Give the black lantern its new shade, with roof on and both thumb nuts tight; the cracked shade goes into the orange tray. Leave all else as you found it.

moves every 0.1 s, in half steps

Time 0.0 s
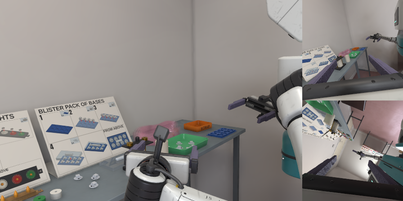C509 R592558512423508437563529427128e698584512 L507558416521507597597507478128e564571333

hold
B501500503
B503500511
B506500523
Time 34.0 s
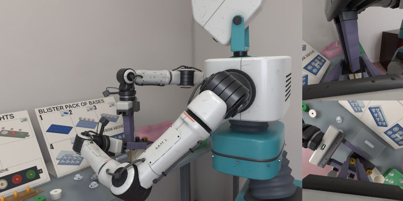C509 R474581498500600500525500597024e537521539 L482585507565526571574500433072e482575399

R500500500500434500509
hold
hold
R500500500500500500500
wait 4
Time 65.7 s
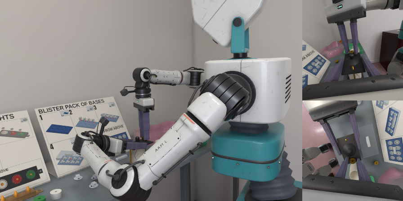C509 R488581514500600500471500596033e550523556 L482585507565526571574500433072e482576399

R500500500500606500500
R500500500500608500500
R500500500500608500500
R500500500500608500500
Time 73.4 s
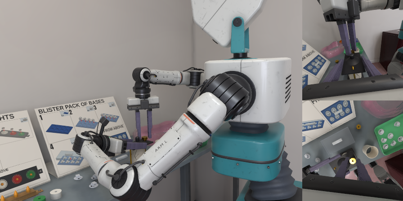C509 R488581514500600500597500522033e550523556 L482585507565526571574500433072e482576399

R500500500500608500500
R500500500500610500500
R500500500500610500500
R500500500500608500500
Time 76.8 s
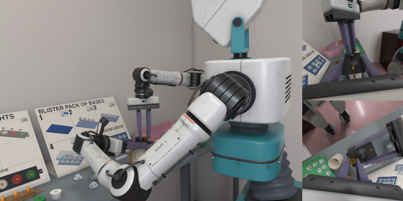C509 R488581514500600500404500471024e550525556 L482585507565526571574500433072e482576399

R500500500500396500500
R500500500500394500500
R500500500500394500500
R500500500500396500500
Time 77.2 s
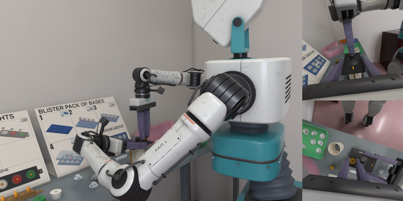C509 R488581514500600500445500417024e550524556 L482585507565526571574500433072e482576399

R500500500500396500500
R500500500500396500500
R500500500500396500500
R500500500500396500500
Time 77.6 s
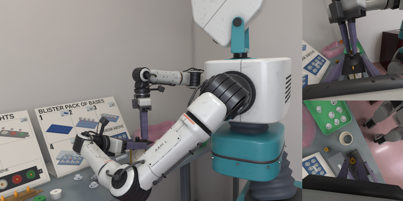C509 R488581514500600500519500402024e550524556 L482585507565526571574500433072e482576399

R500500500500396500500
R500500500500394500500
R500500500500394500500
R500500500500396500500
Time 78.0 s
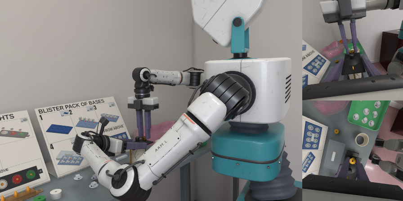C509 R488581514500600500588500453024e550524556 L482585507565526571574500433072e482576399

R500500500500396500500
R500500500500396500500
R500500500500396500500
R500500500500396500500
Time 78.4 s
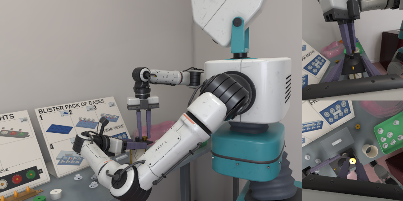C509 R488581514500600500598500520024e550523556 L482585507565526571574500433072e482576399

R500500500500396500500
R500498500500402500500
R500496500500438500500
R500494500500478500500
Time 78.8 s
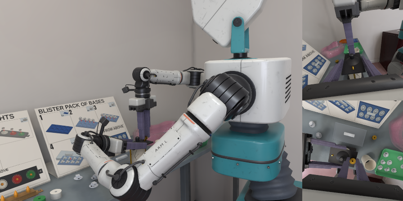C509 R488581514500600500558500581024e550523556 L482585507565526571574500433072e482576399

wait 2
R500500500
hold
R501498502
R501486511
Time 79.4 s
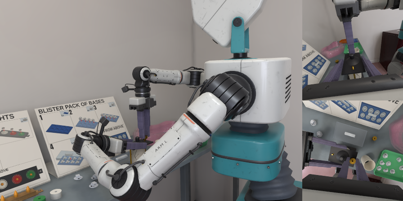C509 R488580514500600500557500582024e550523556 L482585507565526571574500433072e482576399

R503474526
R508480557
R515494585
R516504601
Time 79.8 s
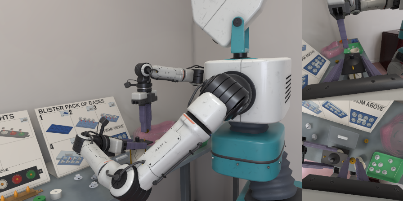C509 R490577528500600500557500582024e555521561 L482585507565526571574500433072e482576399

R514514597
R513542577
R509574554
R503594530
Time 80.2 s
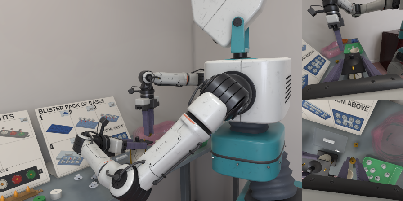C509 R492588543500600500557500582024e563526567 L482585507565526571574500433072e482576399

R500596513
R501588502
R500572500
R500550500
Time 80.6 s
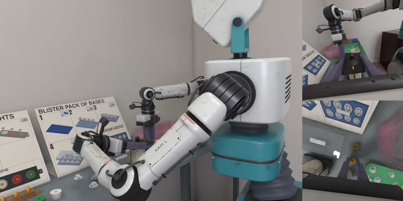C509 R493606544500600500557500582024e564534566 L482585507565526571574500433072e482576399

R499530498
R500514500
hold
hold
R500502500500500500510
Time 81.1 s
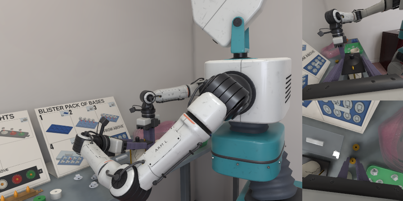C509 R492609544500600500557500582024e564536566 L482585507565526571574500433072e482576399

hold
hold
hold
R499484498 L500492500
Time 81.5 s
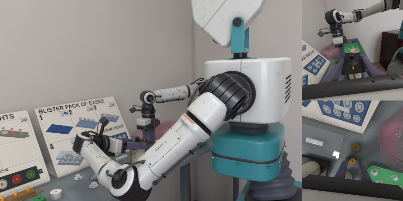C509 R492609544500600500557500582034e564536566 L482585507565526571574500433072e482576399

R499460498 L500476500
R500432500500512500500 L499456498
R501408502500530500500 L497440495
R500398496498548501503 L488426486
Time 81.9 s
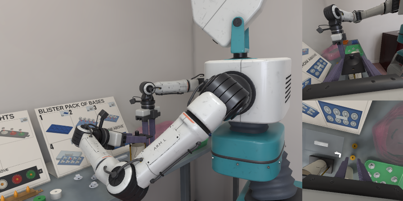C509 R492595544500600500565500576034e564530567 L482577507565527571574500433072e480573398

R499400489497560504500 L477412474
R497420479493570508511 L466406464
R496448463488576516500 L462406459
R493474454483580519509 L462406459
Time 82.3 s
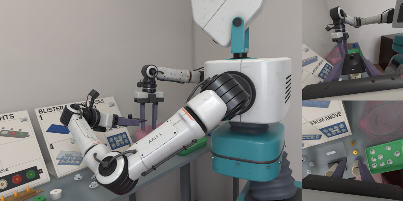C509 R492578539492600497594509534045e566524569 L475557500565526571574500433072e474565396

R492490447478582519500e528510514 L462406459
R493498445474582519510e531514515 L462408459e478454501
R492502443470580521500 L463410461
R493506442465578519510 L468424467
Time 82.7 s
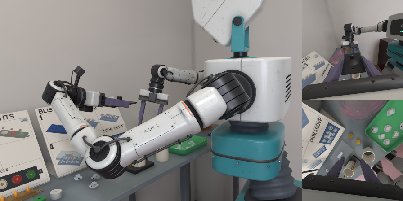C509 R490577528473596490593523472064e572528572 L467537491565526571574500433072e469555395

R492504443459576518500 L477442474
R492504443456574515511 L487466484
R493504442453572514500 L494486494
R495502448457562512505
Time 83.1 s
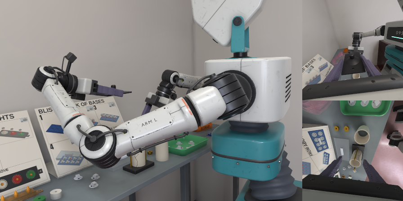C509 R489578515453586481559515421085e578535573 L463528487565526571574500433072e467549395

R495500462464546508500
R496500475475528504500
R498500488488514502500
R500500496496506500500
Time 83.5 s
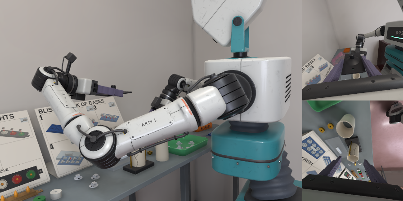C509 R488578509445580478538501407090e580540573 L463528487565526571574500433072e467550395

hold
hold
R491516496500500500497
R479534491
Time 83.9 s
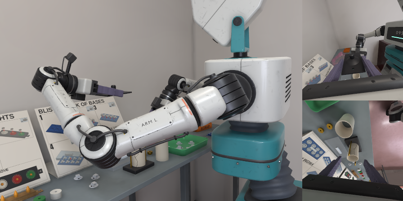C509 R487579509445580478537500407090e580541572 L463528487565526571574500433072e467550395

R467548486
R462554484501500502495
R467552486 L500498500
R474540489
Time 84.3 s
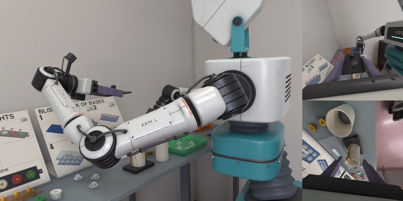C509 R480590506445580478537500407081e574547568 L463528487565526571574500433072e467550395

R479528491
R485522492 L500500500
R492514498
R497506499
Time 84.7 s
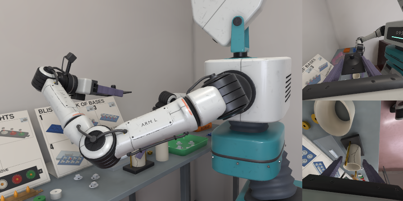C509 R477595504444580478537500407081e572549566 L463528487565526571574500433072e467549395

hold
hold
hold
R500498500500500500465
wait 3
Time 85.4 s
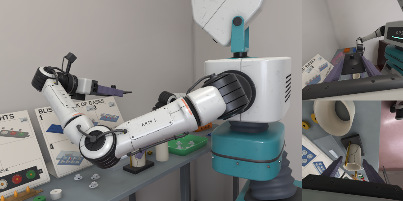C509 R476595504444580478537500407073e572549566 L463528487565526571574500433072e467550395

hold
hold
hold
hold
R500488500
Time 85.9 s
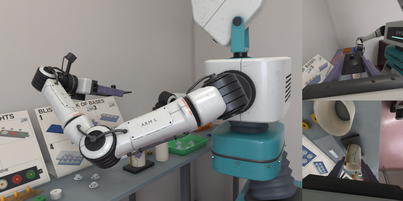C509 R476595504444580478537500407057e572549566 L463528487565526571574500433072e467549395

R500468500e494478506
R500440500
R500416500
R501400502
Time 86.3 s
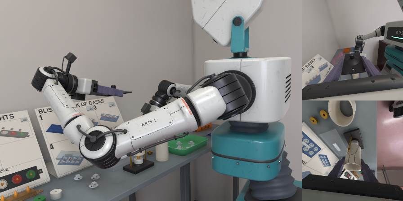C509 R476583504444580478537500407057e570543568 L463528487565526571574500433072e467550395

R504394507499502498500
R518410529498508496500
R535442561499516494500
R549472585500522491500
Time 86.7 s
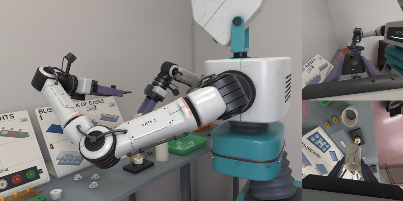C509 R480565511445581481531499405057e572533571 L463528487565526571574500433072e467550395

R556490595499524489500
R558502598500526488500
R559504600501526490500e579486523
R558504598501526493500e578486517
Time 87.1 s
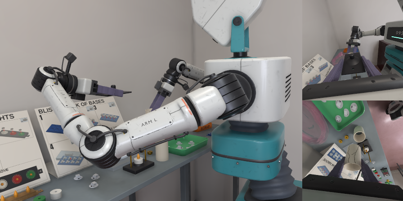C509 R494564535448585492510497401057e588531576 L463528487565526571574500433072e467549395

R558504598501528493500e575488512
R558504598501528493500
R558502598501528493500
R558502598503528494500
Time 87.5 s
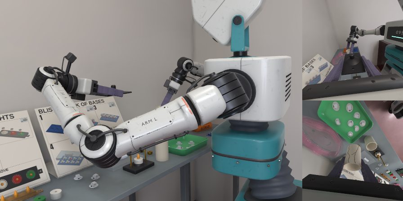C509 R507564556452588503489497401057e605529578 L463528487565526571574500433072e467549395

R556502599503528494500
R558502598503528496500
R558502598503526496500
R558502598504526498500
